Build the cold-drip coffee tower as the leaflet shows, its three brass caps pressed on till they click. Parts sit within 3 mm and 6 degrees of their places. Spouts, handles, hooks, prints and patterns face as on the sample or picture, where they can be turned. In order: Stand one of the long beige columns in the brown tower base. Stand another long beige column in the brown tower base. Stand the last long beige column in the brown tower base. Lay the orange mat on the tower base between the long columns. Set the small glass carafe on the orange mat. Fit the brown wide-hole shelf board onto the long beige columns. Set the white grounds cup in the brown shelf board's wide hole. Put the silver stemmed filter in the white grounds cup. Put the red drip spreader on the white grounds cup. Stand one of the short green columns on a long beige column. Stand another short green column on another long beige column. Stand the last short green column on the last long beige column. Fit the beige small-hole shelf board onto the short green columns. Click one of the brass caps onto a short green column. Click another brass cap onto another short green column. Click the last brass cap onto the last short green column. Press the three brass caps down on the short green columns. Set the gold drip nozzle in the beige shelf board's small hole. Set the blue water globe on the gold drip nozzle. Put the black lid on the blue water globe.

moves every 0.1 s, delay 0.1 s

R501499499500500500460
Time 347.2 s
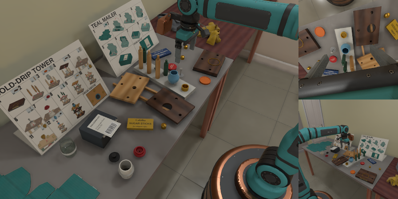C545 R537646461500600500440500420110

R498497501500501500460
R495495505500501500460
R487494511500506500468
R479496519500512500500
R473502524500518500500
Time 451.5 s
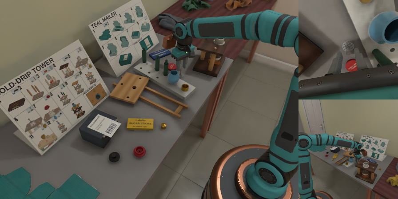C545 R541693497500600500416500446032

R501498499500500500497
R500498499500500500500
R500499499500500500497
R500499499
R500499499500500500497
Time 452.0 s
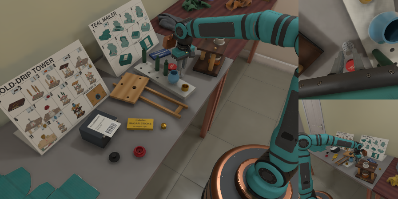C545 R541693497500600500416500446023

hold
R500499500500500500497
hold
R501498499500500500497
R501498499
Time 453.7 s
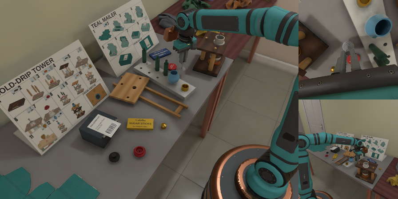C545 R542680497500600499415500447012

R522432508500504500500
R526434510500504500500
R530436512500504500500
R534438514500504500500
R539443516500504500500
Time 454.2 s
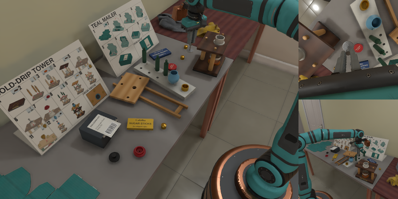C545 R551653501500600500412500452012

R544448518500504500500
R548459520500504499500
R551472521500504499500
R553489522500504499500
R556504523500504500500
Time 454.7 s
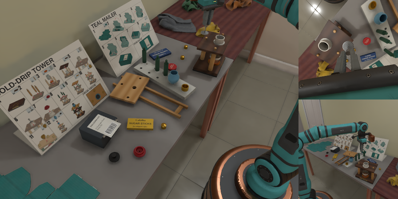C545 R571633510500600500410499457012

R553517522
R546526519501503500500
R533528513
R519524507
R509517502500500499500
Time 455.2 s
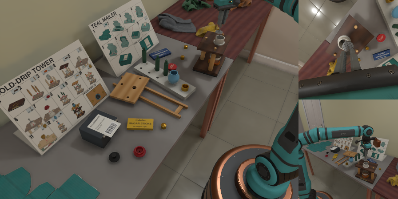C545 R589641518499600500408499461012

hold
hold
hold
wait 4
R500498498
hold
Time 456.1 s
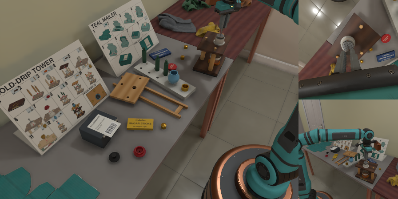C545 R590645518500600499408500461012

hold
R500500499
R500501500
R501503501
R501504500
R501505499
R500505499501500500500
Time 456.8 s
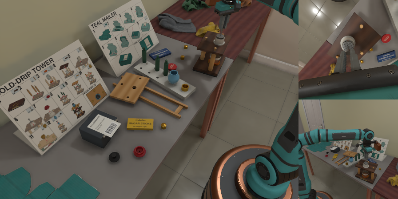C545 R590646518500600499408500461012

R500506499
R500506499
R500506498
R500506498
R500506498
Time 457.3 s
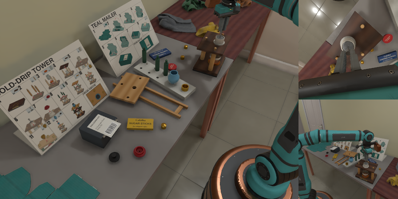C545 R590649518500600500408500461012

R500506499
R500505499
R500505499
R501506499
R501506498
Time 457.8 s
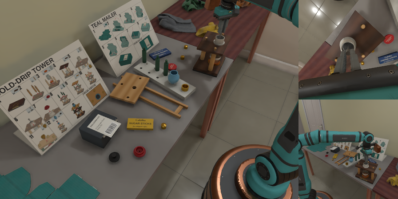C545 R590652519500600500408500461012

R501506498
R500506498
R500506499
R500506499
R500505499
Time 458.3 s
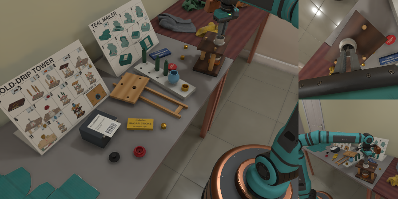C545 R590655518500600500408500461012

R500505499
R500506499
R500506499
R500506498
R500506498
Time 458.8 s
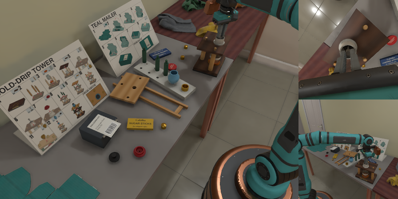C545 R590658519500600500408500461012

R500506498
R500505499
R501504499
hold
hold
